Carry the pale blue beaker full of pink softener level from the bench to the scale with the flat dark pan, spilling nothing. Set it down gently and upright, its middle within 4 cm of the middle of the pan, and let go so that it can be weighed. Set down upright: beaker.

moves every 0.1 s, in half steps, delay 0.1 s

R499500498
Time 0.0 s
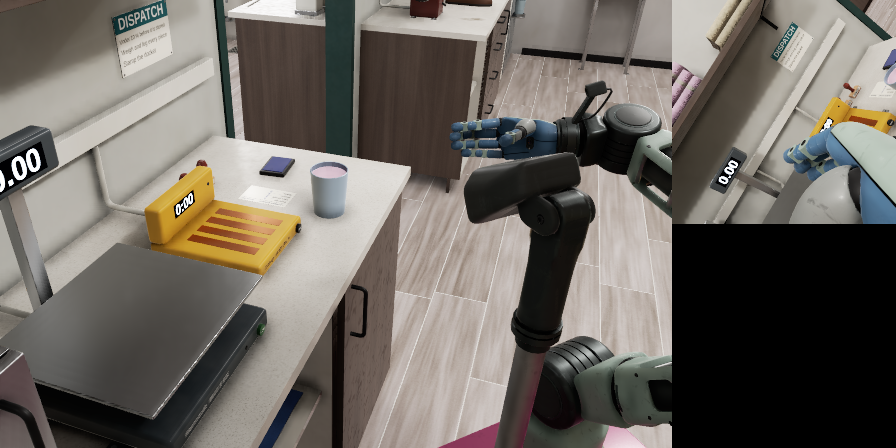C531 R556589461414491449449520583081t513490603i518589604m503590605r489590602l476588586e647619370

Rt500499500i500502500
Rt500493497i500508496m500505498r500502499
Rt500486493i500514492m500511494r500508496l500504497
Rt499483489i500518488m500516489r500512493l499510493
Rt500486489i500515489m500515488r500518488l498515486
Rt500492492i500511490m500511491r500513490l498513488
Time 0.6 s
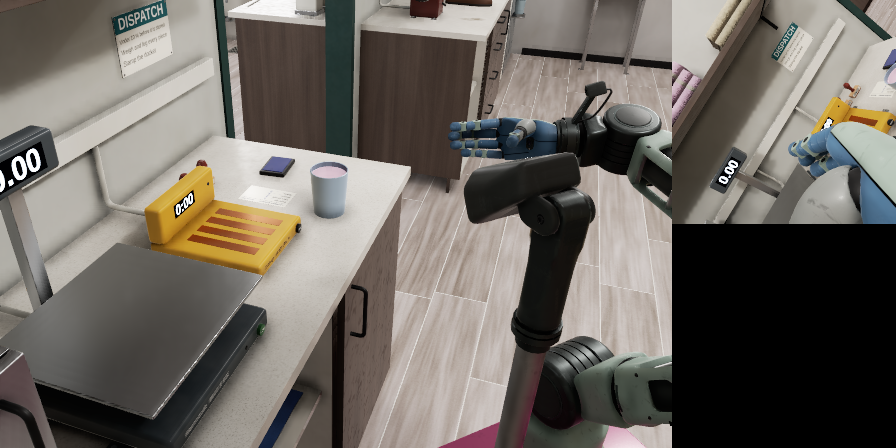C531 R556589461414491449449520583081t512477597i518599599m503600600r489597599l476590584e647619370

Ri500506493r500508493
Ri500503495r500503497
R500498500l499503496
R497500505500502500500r500501499l499503496
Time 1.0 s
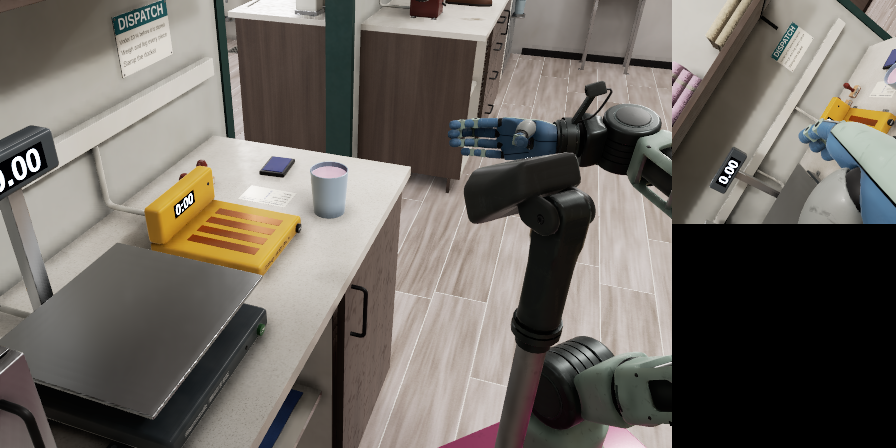C531 R556589461414491449449520583081t512469589i518610590m503610591r489610588l475602573e647619370

R492502515501504498500
R484506532503510495500
R475510551504516493500
R468516568504522493500
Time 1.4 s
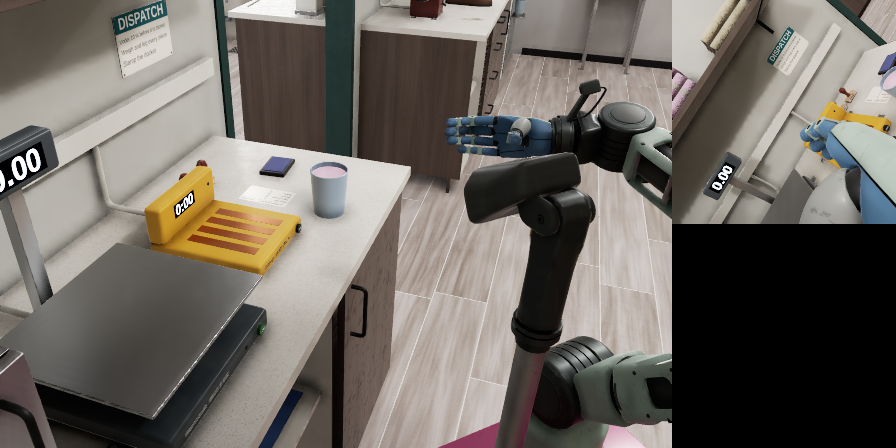C531 R554589465412493453452520586081t512469589i518610589m503611591r489611588l474604572e645617371

R461522582505526490500
R459528589505526488500
R462532590504526486500e441456534
R464536590504526486500
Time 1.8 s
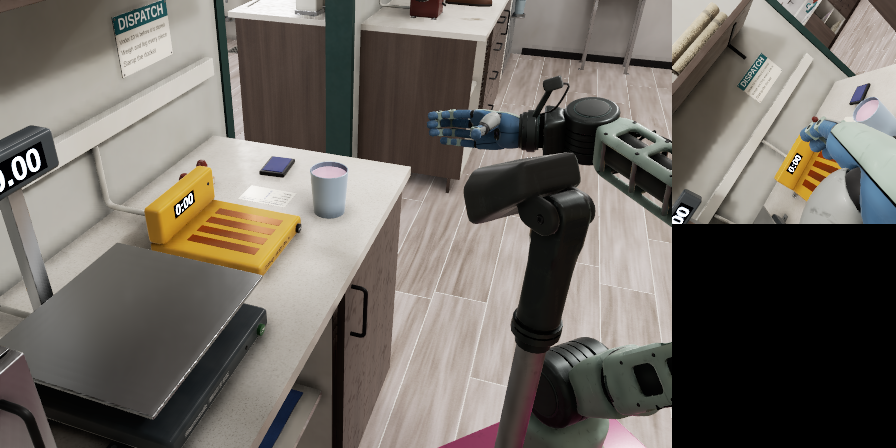C531 R546594483405502469470520593081t512469589i518610589m503611591r489611588l474604571e635608377

R466538589504526486500
R467542587504526486500
R469544586504526484500
R470546584504524484500
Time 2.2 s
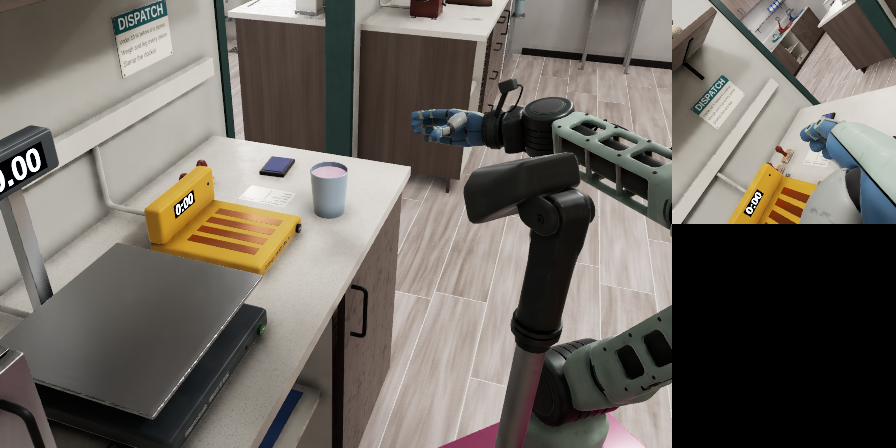C531 R538604504402513488491519598081t512469589i518610589m503611591r489611588l474604571e624598387

R471548586504524484500
R473552585503524482500e455466561
R474554583503524482500
R476558582503524482500
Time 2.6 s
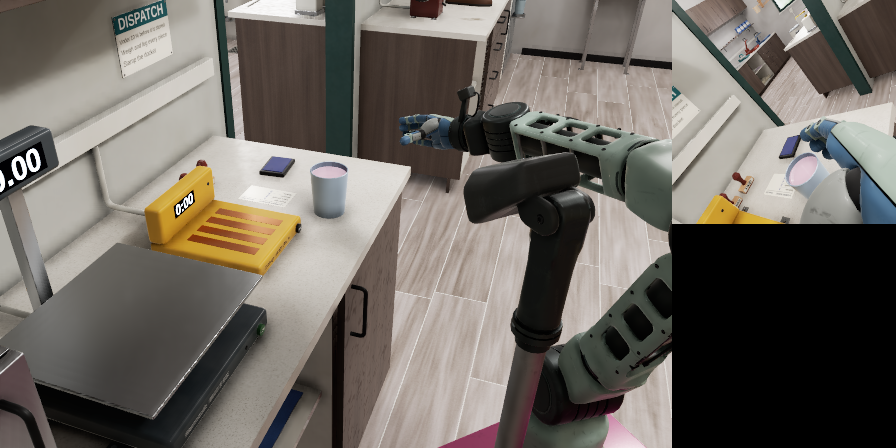C531 R531617526404527509513516598081t512469589i518610589m503611591r489611588l474604571e613589404

R477560580503524480500
R481556570503520480500
R485546556502516485500
R488538545500514487500
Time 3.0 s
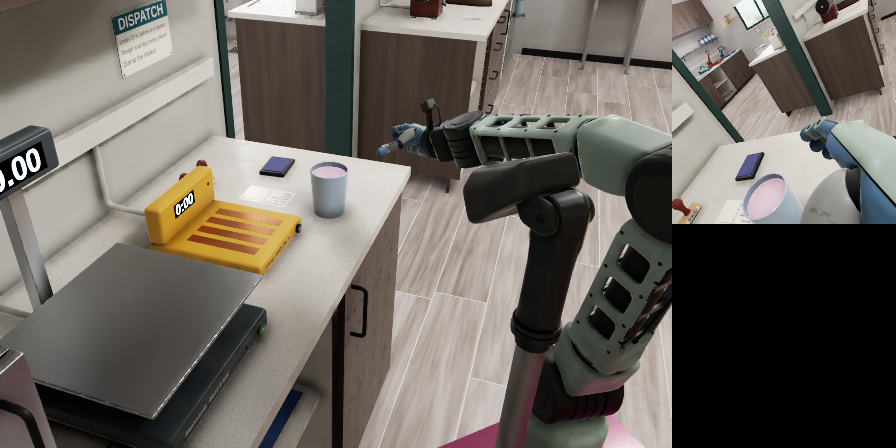C531 R527628542411539523529511595081t512469589i518610589m503611591r489611588l474604571e608584417

R489538543500514487500e457492539
R491540542500514487500e455494540
R493542542500514485500e473492552
R493544542500514485500
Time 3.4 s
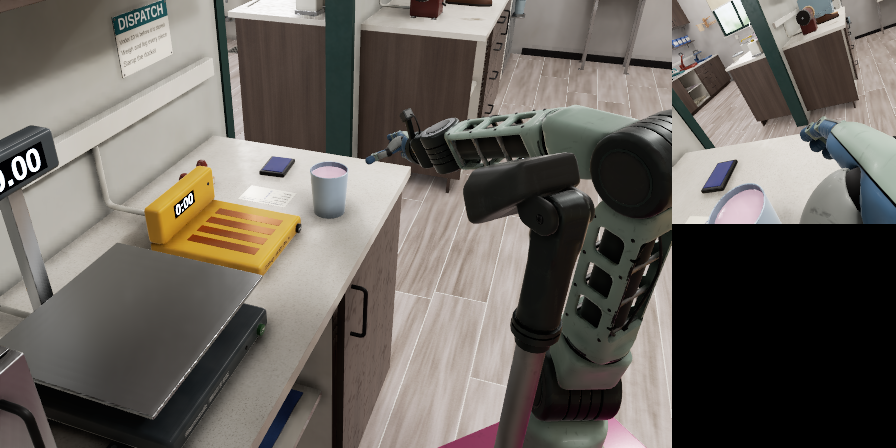C531 R524638553418547532540507591081t512469589i518610589m503611591r489611588l474604571e600582427

R492548544499514484500
R492550544499514482500
R493540533498512486500
R497526520500508492500
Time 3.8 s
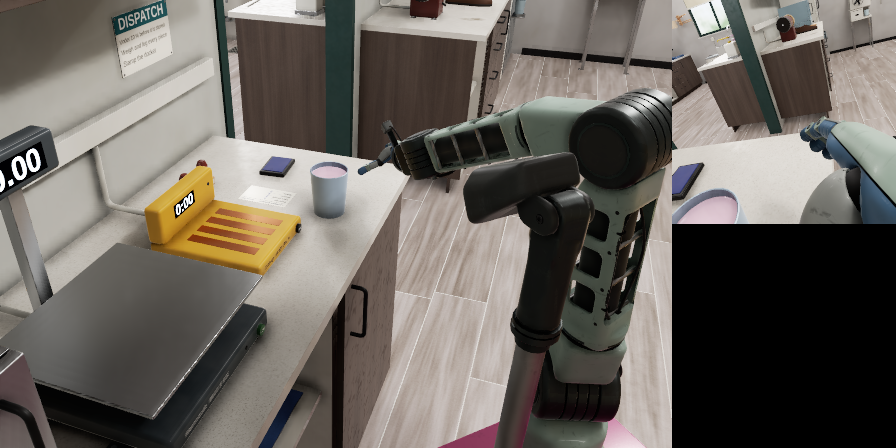C531 R523649563428557540550502587081t512469589i518610589m503611591r489611588l474604571e599581444

R498512509
hold
hold
hold
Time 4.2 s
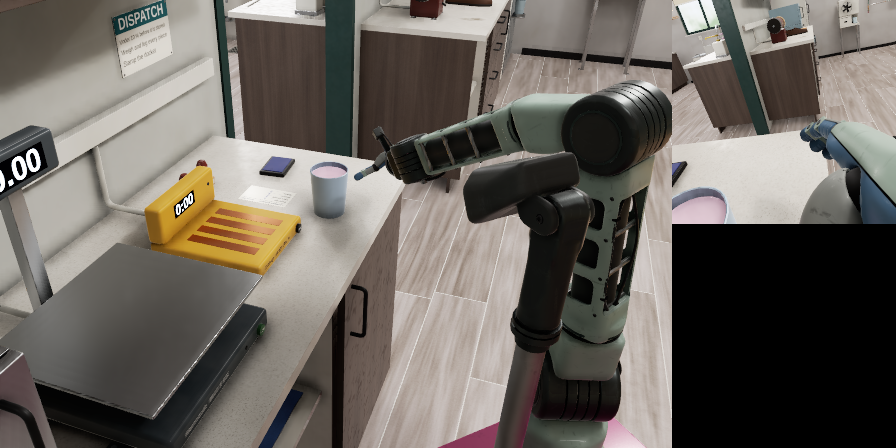C531 R522653566432560543553500585081t512469589i518610589m503611591r489611588l474604571e599581450

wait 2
R501496498
hold
R501496498
hold
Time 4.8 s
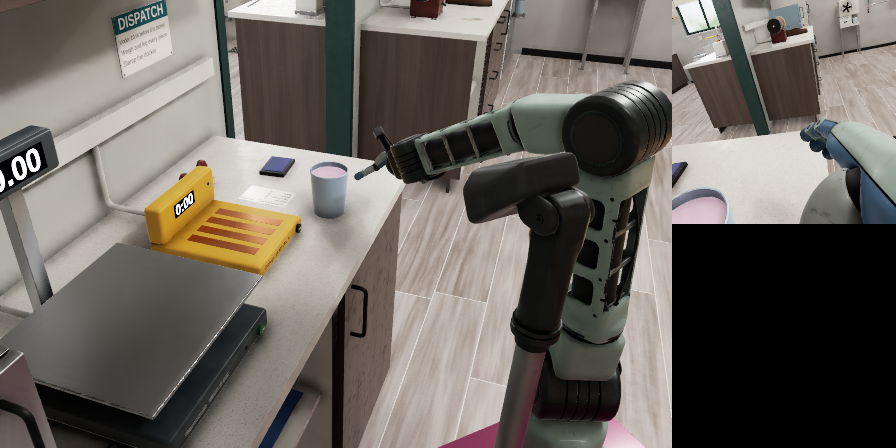C531 R523653566432560543553500585081t512469589i518610589m503611591r489611588l474604571e599581450

hold
R496500495
R489502491
R476508490
R465514495
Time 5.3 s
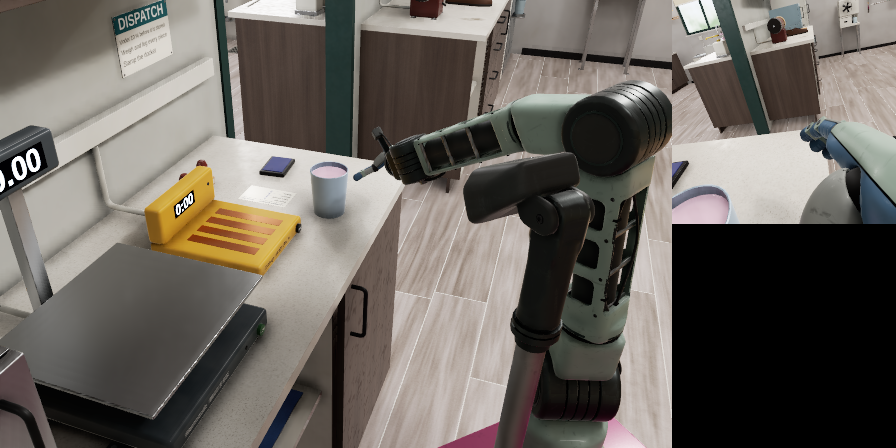C531 R521653565432560543553500585081t512469589i518610589m503611591r489611588l474604571e599581450

R454524505
R448530515
R444532523
R447530526
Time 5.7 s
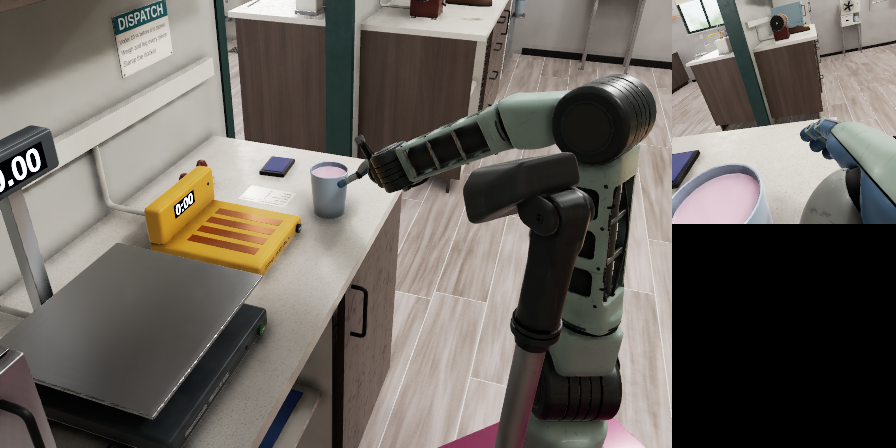C531 R510659567432560543553500585081t512469589i518610589m503611591r489611588l474604571e598583468

R455526525
R464518521
R475510514
R486504508
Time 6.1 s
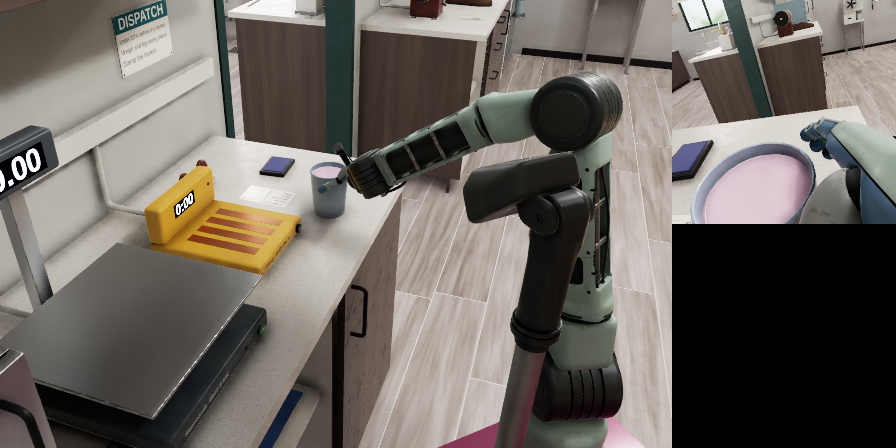C531 R502664572432560542553500585081t512469589i518610589m503611591r489611588l474604571e595586479

R494500502
hold
hold
hold
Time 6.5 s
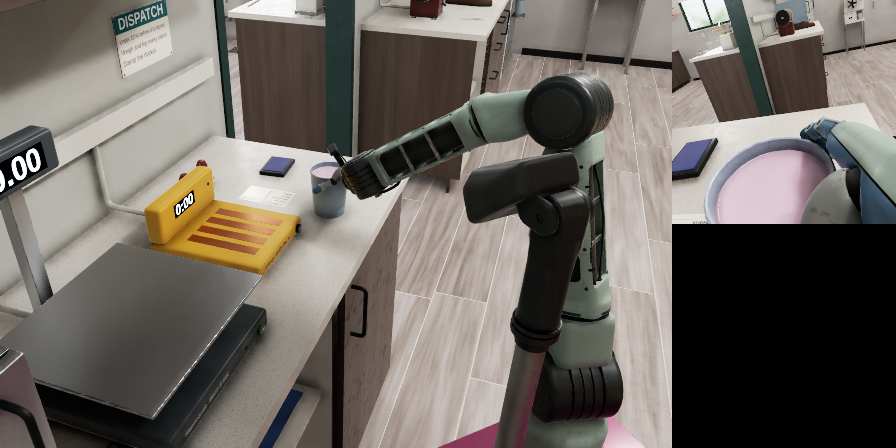C531 R500665573432560542553500585081t512469589i518610589m503611591r489611588l474604571e594587482

Rt500504504i500495504m500495504r500495504l502495505
hold
Rt500504504i500495504m500495504r500495504l502495505
Ri500496504m500496504r500495504l500495504
Rt500502501i500496503m500496503r500495504l500495504
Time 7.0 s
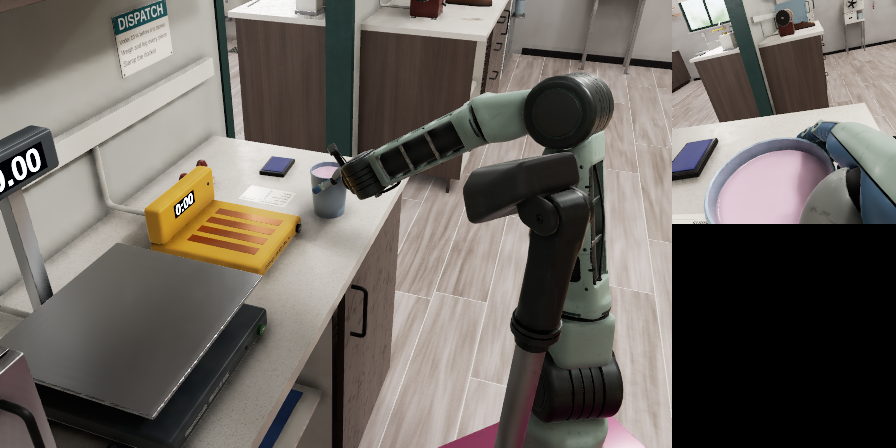C531 R500665573432560542553500585081t512473593i517605593m503605595r489606592l477597579e594587482

Rt500502501i500495504m500495504r500495504l499492506
Rt500503502i500494504m500495504r500495503l500492505
Ri500495503m500495503r500495503
Rt500503502i500496502m500494503r500495503
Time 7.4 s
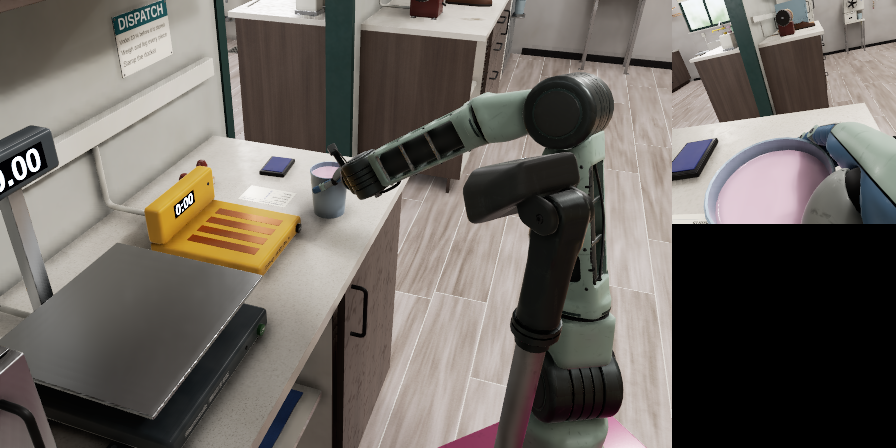C531 R500665573432560543553500585081t512476595i517600598m503600600r489600596l477586587e594587482

Rt500504502i501500500m500494503r500496503l499500500
R499498498t500504503i500501500m500495503r500496503l500501500
Rt500504503m500496503r500495503l500505497
Rt500504502m500495502r500494502
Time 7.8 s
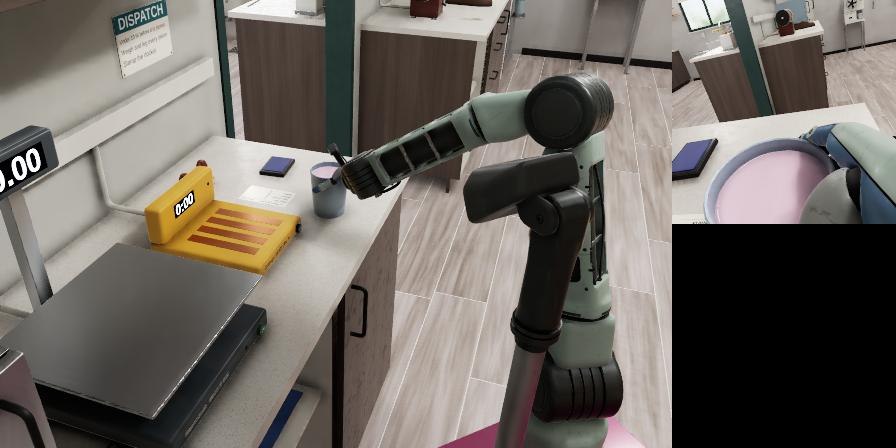C531 R500665573432560543553500585081t512481599i518600598m503593603r489594600l476586587e594587482

Rt500505502m500495501r500494501l500503498
Rt500505502m500499500r500495501
Rt500504503r500494501l500501500
Rt500503502r500494500
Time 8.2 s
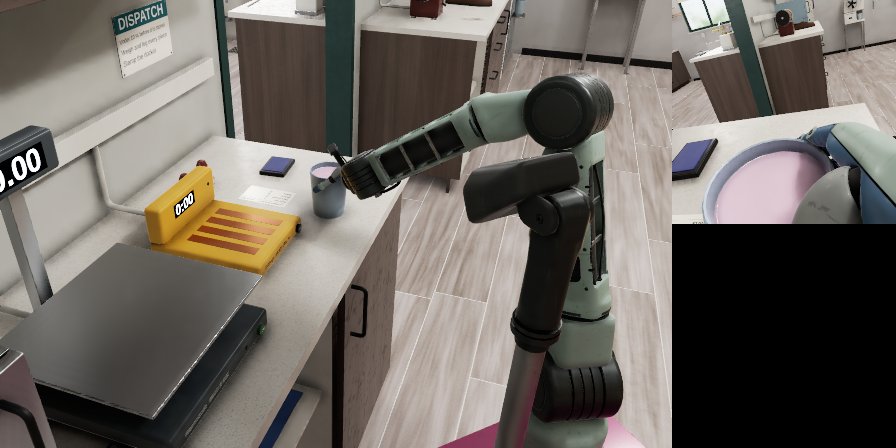C531 R500665573432560543553500585081t512486601i517600598m503590605r490588602l477589585e594587482

Rt501504502r500499500
Rt501506502i500495502m500499500r500502500l500498501
Rt501518504i500489505m500495501l500498501
Rt501530503i500484505m500492501r500500501l500498501
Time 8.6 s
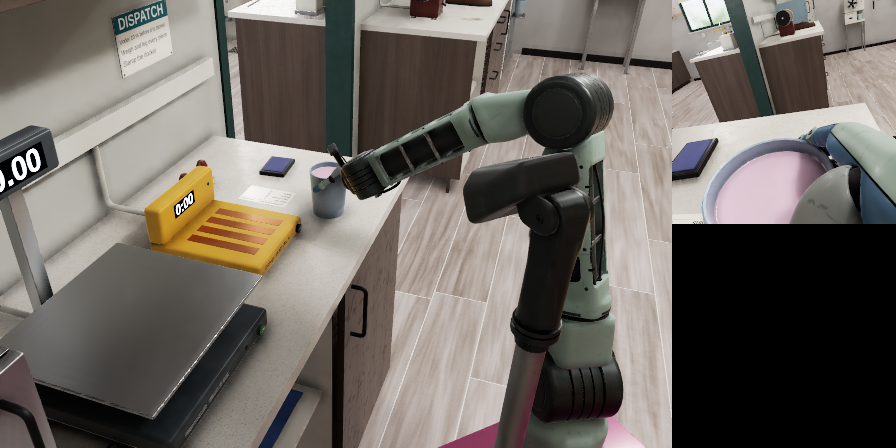C531 R500665573432560543553500585081t513491604i517596600m503590605r489588602l477586587e594587482

Rt501531502i500484505m500489501r500499501l499501500
Ri500484504m500488501r500495501l499502499
Rt500526501i500486504m500487501
Rl500499500
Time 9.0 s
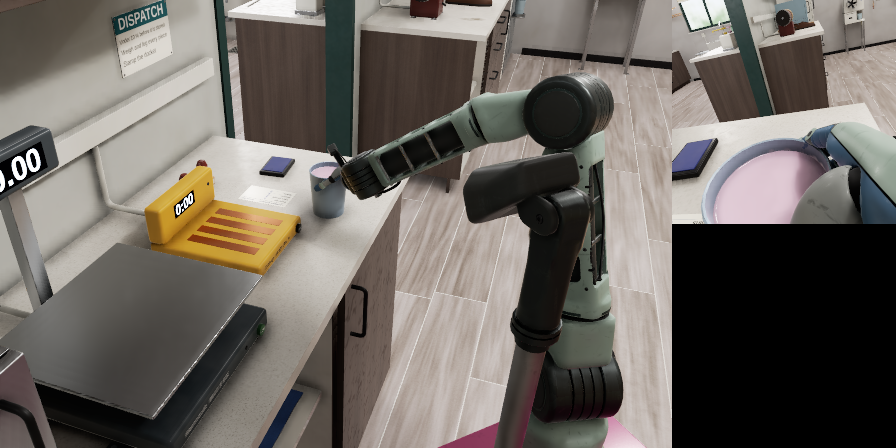C531 R500665573432560543553500585081t512496605i517592601m503589605r489587602l476587586e594587482

Ri500488504r500497501l500501500
hold
Rt501527501l500503498
Rt502532501i500482506l500501499
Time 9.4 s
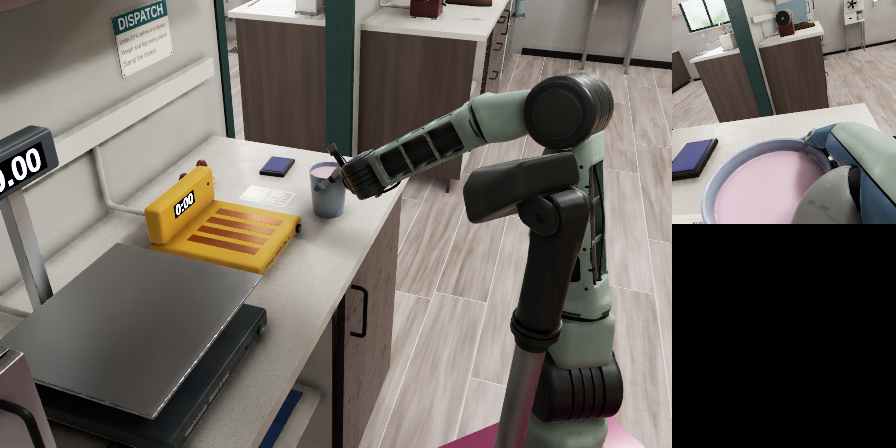C531 R500665573432560543553500585081t512496605i517593601m503589605r489587603l476587586e594587482

hold
R501492498501500502500l500501499
R499484498503500503500
R501470498504500505500
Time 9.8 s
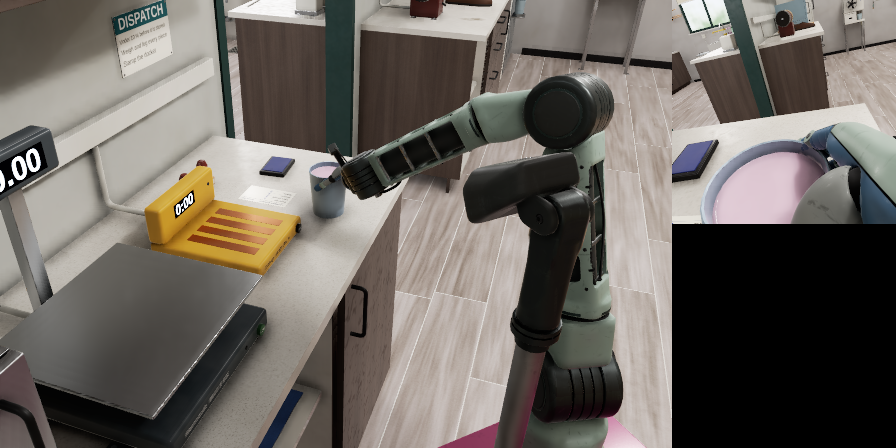C531 R500664573431558543553500585081t511495604i517594602m503588605r489587603l476588585e594586481

R501458498504500505500
R501452498503500503500
R502452499
R503462497
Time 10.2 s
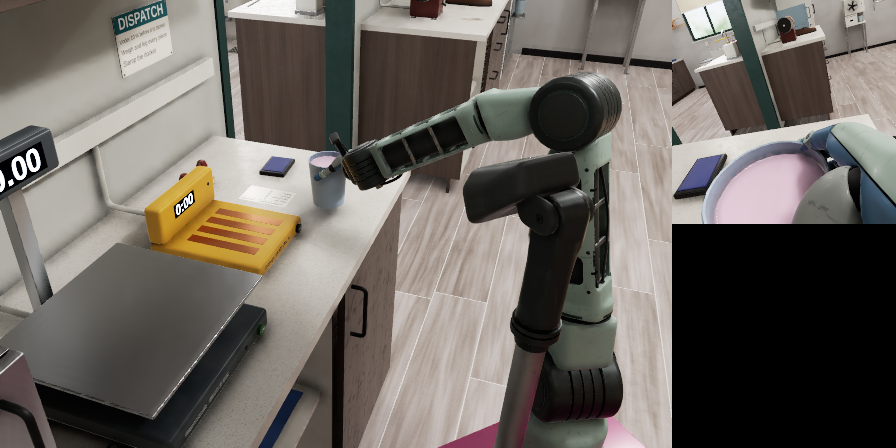C531 R499656573430556544553500585081t510495604i517594602m503588605r489587603l476589584e595585478

R503476497
R501486498
hold
hold
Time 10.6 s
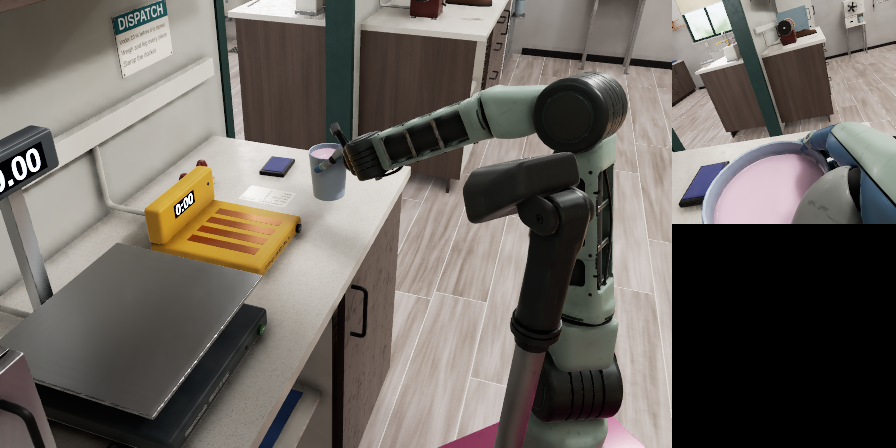C531 R500653573430556544553500585081t510495604i517594602m503588605r489587603l476589584e596584474

R501496498
hold
hold
R501492498
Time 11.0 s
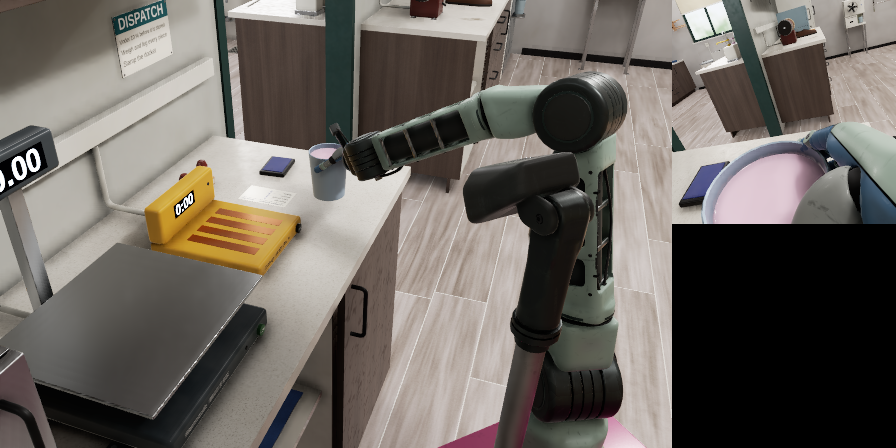C531 R500653573430556544553500585081t510495604i517594602m503588605r489587603l476589584e596584474

R501486496
R497476490
R494466485500498500500
R489458478500496500500
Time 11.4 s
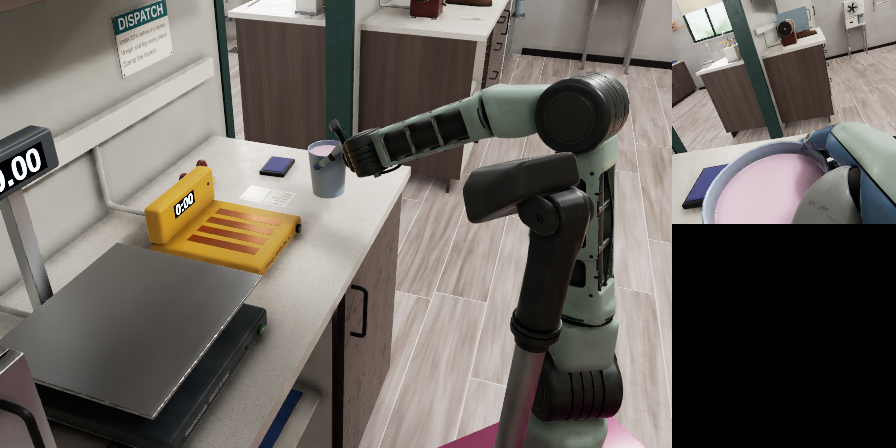C531 R499650572430556544553500585081t510495604i517594602m503588605r489587603l476589584e596584473

R483450470500494500500
R475442455502492499500
R467442443502492501500
R458442429502490501500
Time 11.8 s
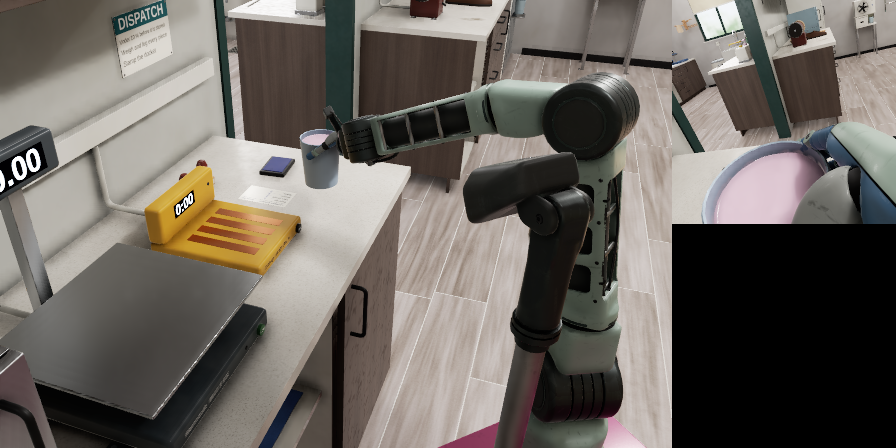C531 R494639565428556541549499587081t510495604i517594602m503588605r489587603l476589584e596583466

R454448422500486500500
R448454415500484500500
R447460411502486499500
R447470409502486499500
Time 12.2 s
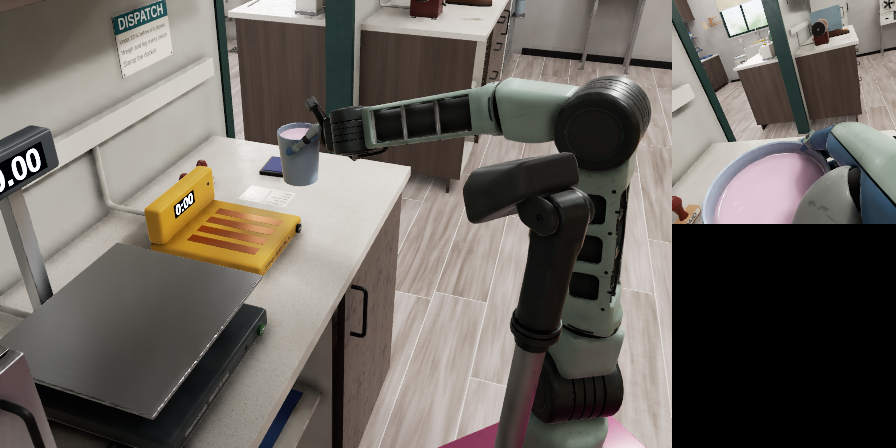C531 R482629545423555533539499592081t510495604i517593602m503588605r489587603l476589584e596581454

R444478408500484500500
R442484407500484500500t503534501i500481505
R444490408501484502500
R445494410501484502500
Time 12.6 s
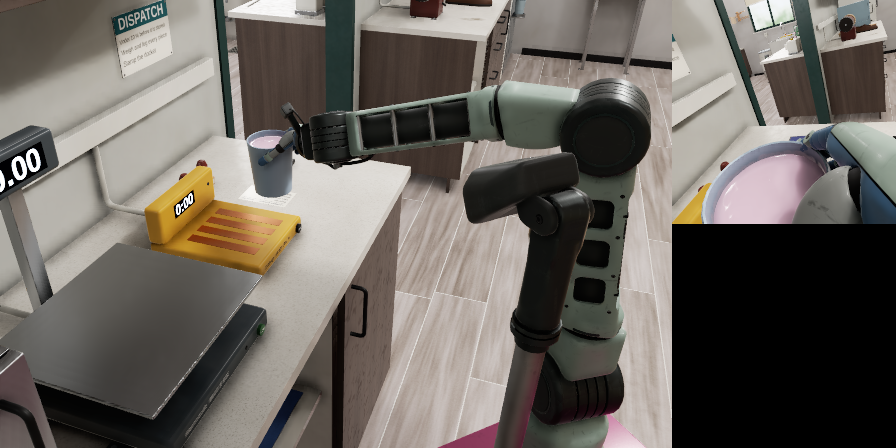C531 R469626524420555524527499596081t509495604i517593602m503588605r489587603l476589584e596581451

R444494408500484500500
R444494406500484500500
R444496408500484500500e484504532
R444498408500484500500
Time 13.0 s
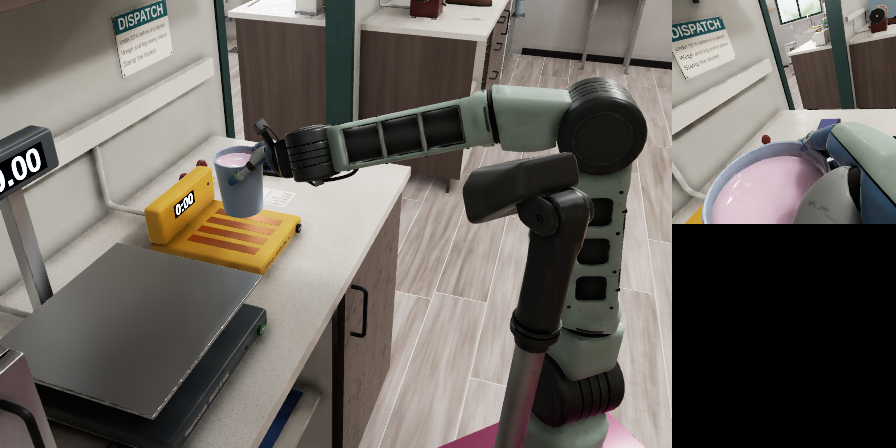C531 R458626506418555515517499599081t509495604i517593602m503588605r489587603l476589584e594581454

R445496412500484500500t505534501
R443496404500484500500
R442496407501484502500
R444498408501484502500
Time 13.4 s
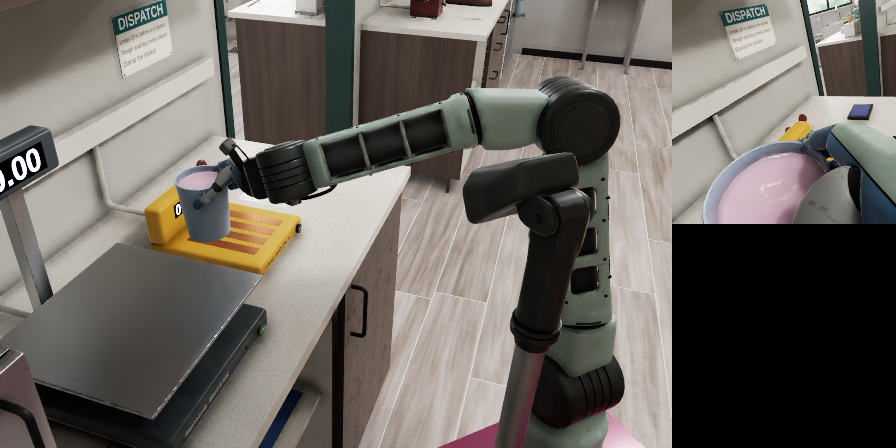C531 R443626483417555504504499600081t509495604i517593602m503588605r489587603l476589584e585584465

R444500408500484500500
R445506410500484500500
R448510413500486500500
R452514422501488502500e438526522
